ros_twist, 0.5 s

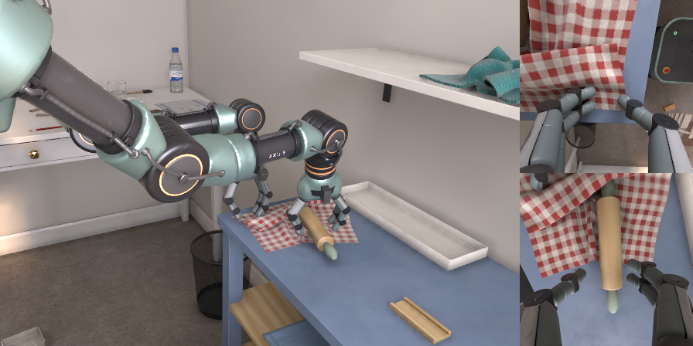R 648 -44 52, 19 20 -96, 95 -27 13, 58, tips 0 -38 146, 12 37 147, -12 37 147. L 570 129 17, 1 -7 -100, -100 0 -1, 31, tips 0 25 145, 12 -23 147, -12 -23 146. Base. Camera 121 -727 529, 45 80 -39, 88 -47 3

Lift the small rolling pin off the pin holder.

right_twist: {linear: {x: 0.031, y: 0.015, z: -0.052}, angular: {x: 0.01, y: 0.06, z: -0.06}}
right_gripper: {position: 0.019}
right_thumb: {thumb_x: 0.000, thumb_y: 0.037, thumb_z: 0.000}
right_index: {index_x: 0.000, index_y: -0.036, index_z: 0.000}
right_middle: {middle_x: 0.000, middle_y: -0.038, middle_z: 0.000}
left_twist: {linear: {x: 0.000, y: 0.000, z: 0.000}, angular: {x: 0.00, y: 0.00, z: 0.00}}
left_gripper: {position: 0.033}
left_thumb: {thumb_x: 0.000, thumb_y: 0.000, thumb_z: 0.000}
left_index: {index_x: 0.000, index_y: 0.000, index_z: 0.000}
left_middle: {middle_x: 0.000, middle_y: -0.003, middle_z: 0.003}
cmd_vel: {linear: {x: 0.000, y: 0.000}, angular: {z: 0.000}}
